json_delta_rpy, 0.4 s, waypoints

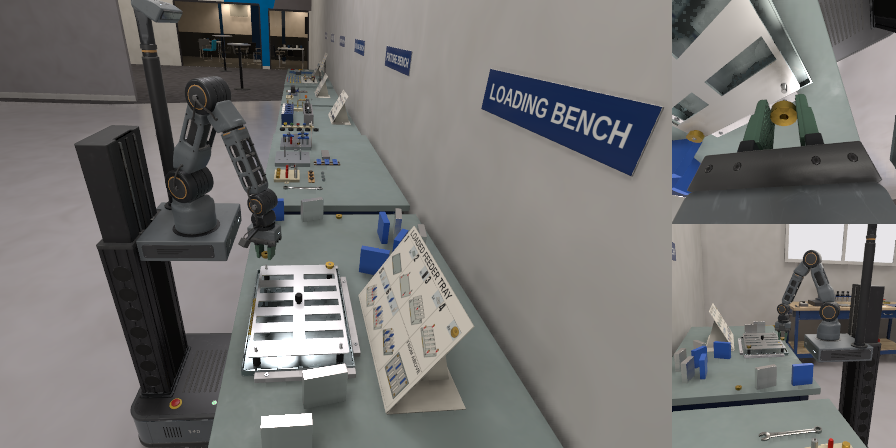R 315 -130 109, 1 1 -100, -94 33 0, 28. Base. Camera 456 -1162 779, 7 88 -47, 100 -6 4

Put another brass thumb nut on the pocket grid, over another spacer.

{"arm": {"position": {"x": -2.0, "y": -3.1, "z": -9.0}, "rotation": {"roll": -0.3, "pitch": 0.1, "yaw": 1.4}, "grip": 0.00}}
